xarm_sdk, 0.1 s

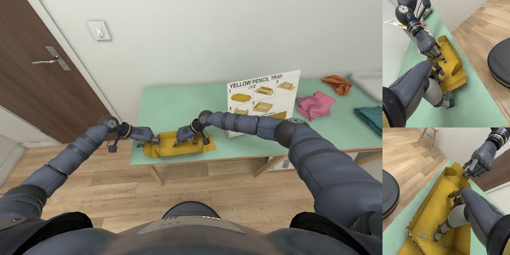R 472 36 10, 0 1 -100, -14 99 1, 77, tips 14 -17 120, 15 106 124, 6 44 74, -10 40 66, -21 39 60. L 450 214 42, 2 -6 -100, -14 99 -7, 30, tips 16 -16 107, 16 -78 108, 6 -44 75, -10 -40 66, -22 -39 60. Base. Head 0 55. Camera 119 0 675, 58 0 -82, 0 -100 0
right.set_servo_cartesian([471.9, 35.7, 10.2, 179.5, 0.4, -172.1])
right.set_gripper_position(678)
right.move_thumb(14.4, -16.8, 119.7)
right.move_index(14.9, 106.0, 123.5)
right.move_middle(5.9, 43.6, 74.4)
right.move_ring(-10.0, 40.1, 66.3)
right.move_little(-21.4, 39.1, 59.9)
left.set_servo_cartesian([449.8, 213.8, 42.3, -176.2, 0.4, -172.2])
left.set_gripper_position(265)
left.move_thumb(16.3, -15.7, 107.4)
left.move_index(16.1, -77.7, 107.8)
left.move_middle(6.4, -43.6, 74.6)
left.move_ring(-9.8, -40.3, 66.1)
left.move_little(-21.5, -39.3, 59.7)
base.move(0.0, 0.0, 0.0)
head.move(0.0, 55.0)

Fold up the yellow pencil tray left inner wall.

right.set_servo_cartesian([471.6, 31.6, -1.3, 182.0, 0.0, -172.1])
right.set_gripper_position(550)
right.move_thumb(14.7, -17.2, 120.1)
right.move_index(16.2, 97.9, 125.6)
right.move_middle(5.9, 43.5, 73.6)
right.move_ring(-10.0, 40.4, 66.5)
right.move_little(-21.0, 39.0, 60.3)
left.set_servo_cartesian([453.9, 194.9, 60.1, -176.1, 0.2, -172.1])
left.set_gripper_position(253)
left.move_thumb(16.2, -17.3, 106.5)
left.move_index(16.1, -77.6, 107.9)
left.move_middle(6.4, -43.6, 74.7)
left.move_ring(-9.8, -40.3, 66.2)
left.move_little(-21.4, -39.3, 59.8)
head.move(-0.1, 54.9)
